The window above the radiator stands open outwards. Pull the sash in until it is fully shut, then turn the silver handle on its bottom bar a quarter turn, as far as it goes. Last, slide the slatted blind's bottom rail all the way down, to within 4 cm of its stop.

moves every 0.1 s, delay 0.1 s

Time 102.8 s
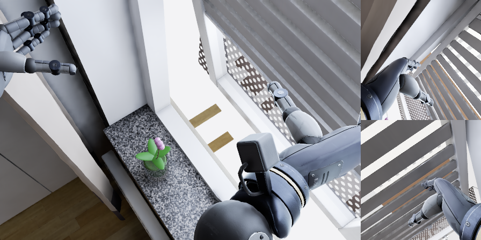C565 R543597306513531594599487491096t515488623i521606624m504606625r487607622l472604602e543639210 L452614339593515535535500406096t515512623i521394624m504394625r487393622l472396602e353642330

hold
R500501500 L500501500
R500504500e500505500 L500504500e500505500
R500509500e500509500 L500509500e500509500
R500513500e499513499 L500513500e500514500
R500517500e500517500 L500517500e500518500
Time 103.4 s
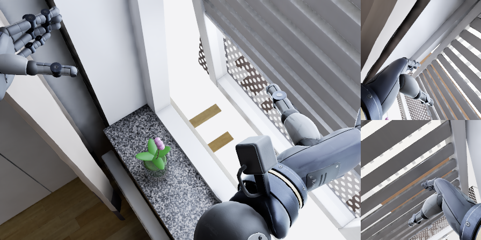C565 R543599306513531594599487491096t515488623i521606624m504606625r487607622l472604602e543641211 L452616339593515535535500406096t515512623i521394624m504394625r487393622l472396602e353644330

R499521500e501522501 L499522500e500521500
R499525500e502525501 L499525500e499523501
R500524500e502524501 L500524500e500522501
R500520500e501521501 L500520500e500520500
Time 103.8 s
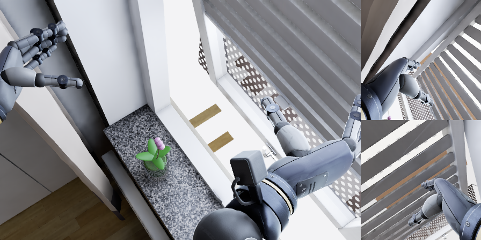C565 R543609306513531594599487491096t515488623i521606624m504606625r487607622l472604602e544650211 L452625339593515535535500406096t515512623i521394624m504394625r487393622l472396602e353653331

R500519500e500520500 L500519500e500520500
R500520500e499520499 L500519500e500520500
R499522500e500522500 L500522500e500521500
R499522499e500523500 L500523500e500522500
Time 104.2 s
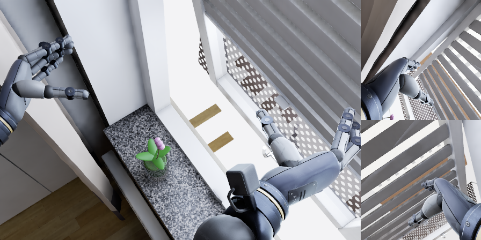C565 R543618306513531594599487491096t515488623i521606624m504606625r487607622l472604602e544659211 L452634339593515535535500406096t515512623i521394624m504394625r487393622l472396602e353662331

R500522500e500522500 L499522500e500522500
R500520500e500520499 L499520500e500521500
R500519500e499519499 L500519500e501519500
R500519499e500520500 L500520499e501520500
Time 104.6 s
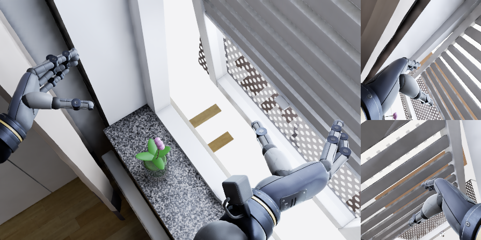C565 R543628306513531594599487490096t515488623i521606624m504606625r487607622l472604602e544669211 L452644339593515535535500406096t515512623i521394624m504394625r487393622l472396602e353672331

R500520500e500520500 L500519499e500520500
R500520500e500520500 L500520500e500520500
R499520500e500519500 L500520500e500520500
R499518500e500519500 L499519500e500519500
